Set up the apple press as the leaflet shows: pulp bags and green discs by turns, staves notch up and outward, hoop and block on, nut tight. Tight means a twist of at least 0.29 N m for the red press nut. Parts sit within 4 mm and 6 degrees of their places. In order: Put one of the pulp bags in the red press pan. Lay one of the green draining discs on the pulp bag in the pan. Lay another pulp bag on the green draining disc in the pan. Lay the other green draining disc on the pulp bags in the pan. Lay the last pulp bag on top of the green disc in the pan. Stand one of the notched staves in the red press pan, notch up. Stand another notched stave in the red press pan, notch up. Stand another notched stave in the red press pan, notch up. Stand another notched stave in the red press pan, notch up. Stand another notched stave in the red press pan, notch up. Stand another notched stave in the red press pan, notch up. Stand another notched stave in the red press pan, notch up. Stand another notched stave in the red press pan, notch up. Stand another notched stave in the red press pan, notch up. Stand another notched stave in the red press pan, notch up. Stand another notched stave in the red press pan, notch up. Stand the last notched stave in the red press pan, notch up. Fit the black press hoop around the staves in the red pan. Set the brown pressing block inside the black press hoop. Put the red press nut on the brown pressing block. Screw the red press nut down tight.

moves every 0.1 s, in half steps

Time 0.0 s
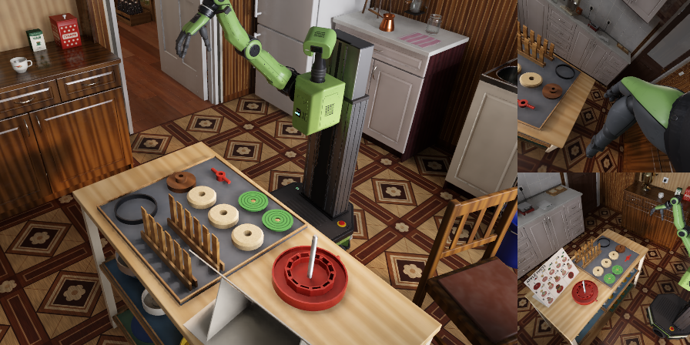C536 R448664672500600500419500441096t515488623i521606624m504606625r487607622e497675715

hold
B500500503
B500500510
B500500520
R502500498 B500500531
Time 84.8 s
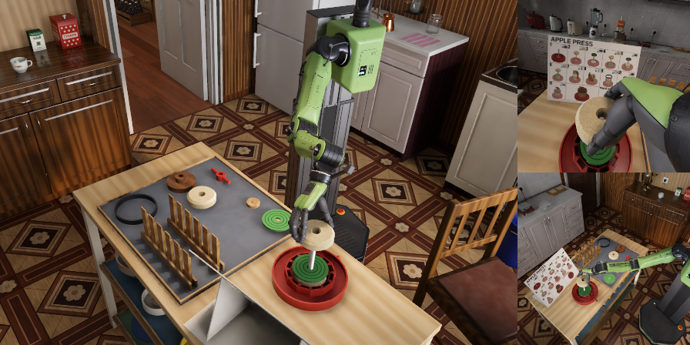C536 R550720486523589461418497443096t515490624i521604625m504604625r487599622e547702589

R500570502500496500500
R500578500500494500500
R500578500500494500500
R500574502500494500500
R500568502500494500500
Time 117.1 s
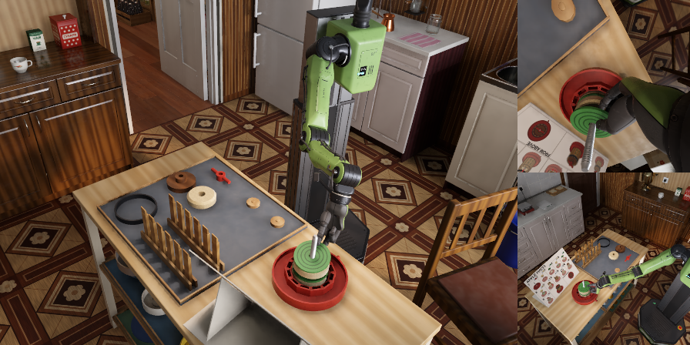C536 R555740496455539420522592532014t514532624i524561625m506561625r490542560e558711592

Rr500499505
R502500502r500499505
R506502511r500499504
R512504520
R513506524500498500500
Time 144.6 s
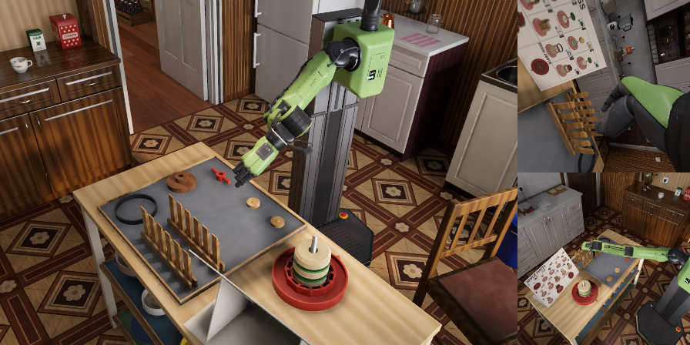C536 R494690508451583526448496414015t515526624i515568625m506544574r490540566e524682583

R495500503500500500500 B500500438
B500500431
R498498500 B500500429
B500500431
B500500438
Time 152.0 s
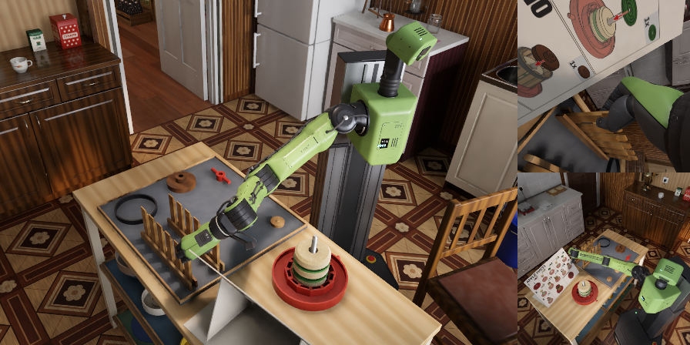C536 R460737477461583540424496435000t515536625i516559626m506544574r490540566e512718542

Rt500502499i500497499
R500502500t501506498i501493498m500500499r500500498
Rt501509496i502488496m500500497r500500497
Rt501511496i502488496m500500497
Rt501510497i502490497m500500497r500500497
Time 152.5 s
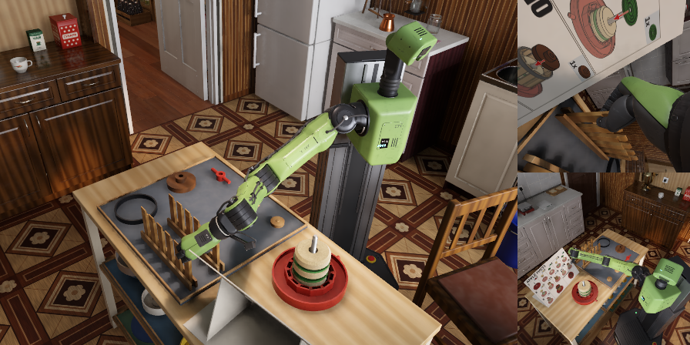C536 R460737477461583540424496435000t515537624i516557625m506544572r490540564e512718543

Rt501506498i501495498m500500497r500500497
Rt501505499i501496499m500500497
Rm500500497r500501497
Ri500495499m500500497
hold
R500494500m500500499
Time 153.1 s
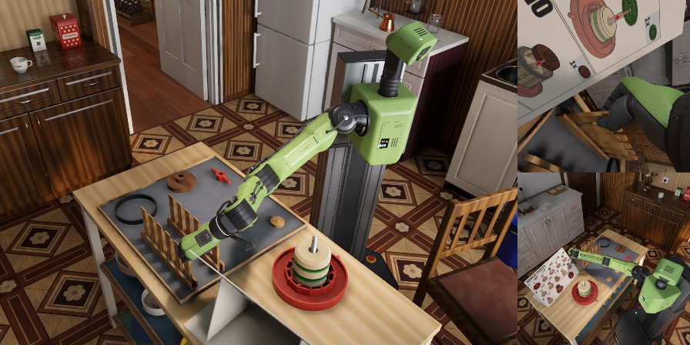C536 R460737477461583540424496435000t515537624i516558626m506544567r490541559e512718543

R500482500
R500466500500498500500
R500456500
R500458500500498500500
R502470502
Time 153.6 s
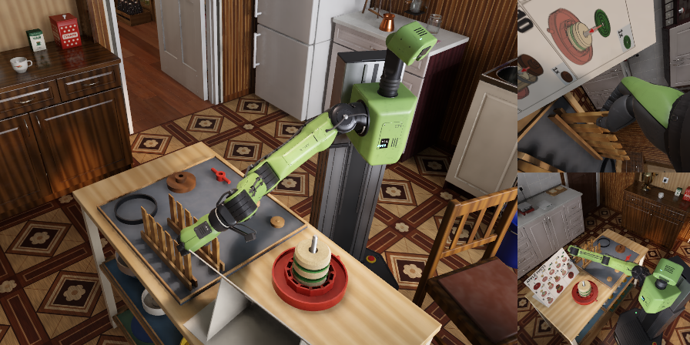C536 R460729477461583539425496434000t515537625i516558626m506544566r490541559e511715541

R502484500500498500500
hold
R500498500500500500500
hold
hold
R502470498500496500500
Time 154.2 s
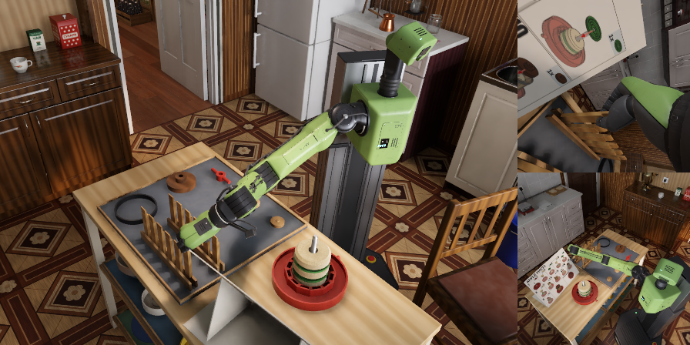C536 R460727477461583539426496433000t515537625i516558626m506544566r490541559e511715541

R503438493500490498500
R505408495498486498500
R506396499498482498500
R503388505498480500500
R499390513498480500500
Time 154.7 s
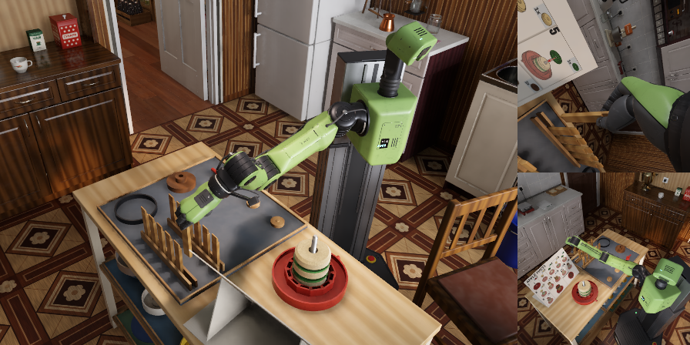C536 R461702476456584532436496423000t515537625i516558626m506544566r490541559e511706537

R486396521499482504500
R467408529498486509500
R437446531497496517500
R410484531499506525500
R397508527500510529500t501507498i501493498r500501500
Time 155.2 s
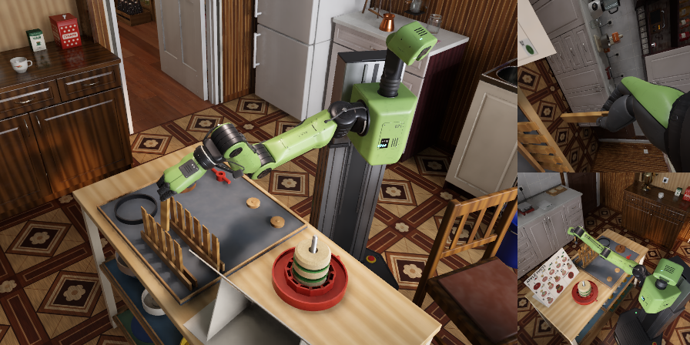C536 R449686482446579528442489420000t515537625i516558626m506544566r490541559e507698540

R395512528498510531500t501506498i501494498
R398506531497510533500t501507498i501493498m500500499
R401496535497506535500t501508497i501492497r500500499
R403484536499502535500t501510497i502491497m500501498r500500498
R405472536500500537500t501511497i502490497m500501498r500501498
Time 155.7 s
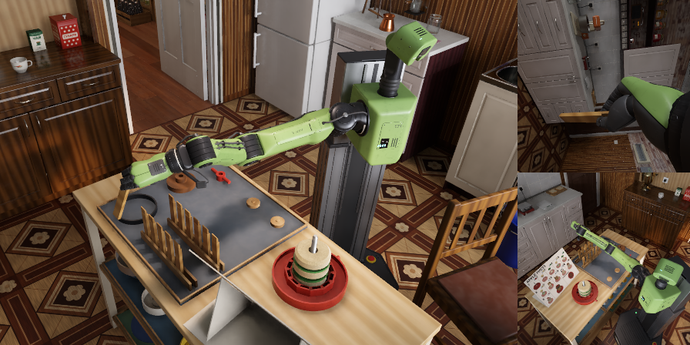C536 R419685492426559532443469424000t515537624i516557625m506545565r490542558e499695553

R413460534500496539500t501512496i502489496m500500498r500501498
R423448530502492538500m500500498
R435438524503488536500
R446432517503484536500
R459424509505482534500
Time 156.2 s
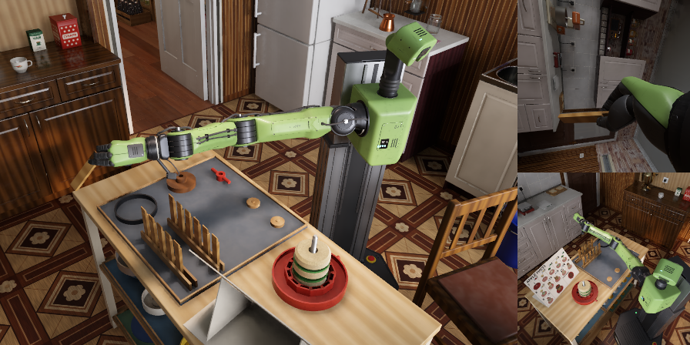C536 R401671498409533526461456419000t515537624i516557625m506545563r490543556e494686564

R469420500507480531500
R484418491508476529500t502509497i501491497
R494420483512474528500t502508497i501492497
R505420474514474526500t501505499i500496499m500500501
R517422466515472523500m500499502r500499502
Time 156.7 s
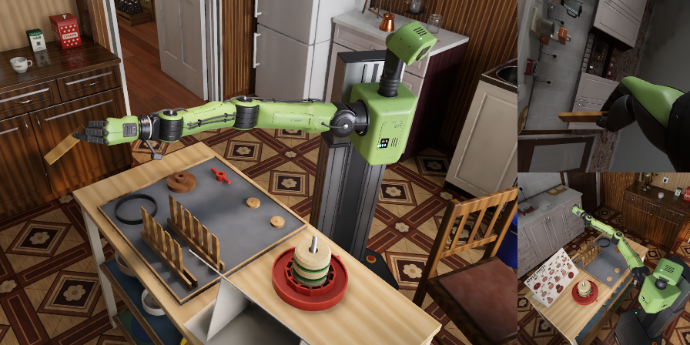C536 R397648494400504506493458410000t515537624i516558626m506545563r490543556e495671567

R528428457514470519500m500499503
R537432451516470517500r500499502
R545440444519470514500i501494498m500500502
R555448440521470514500r500500501
R562456436523470512500
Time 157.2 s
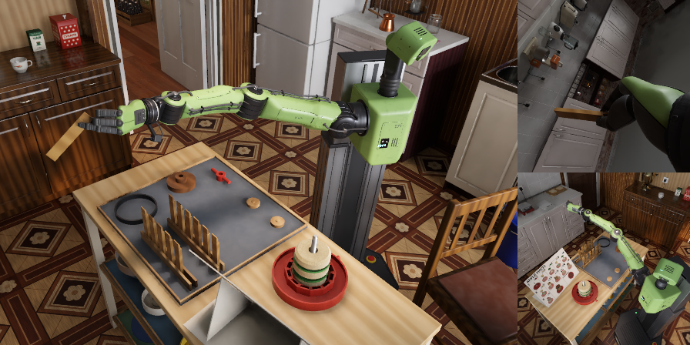C536 R407633480402492481520473406000t515537625i516558626m506544566r490542559e500658562

R566464435522472510500
R572472432524472507500
R579482430526472505500
R582490432527472503500
R584500433527474503500
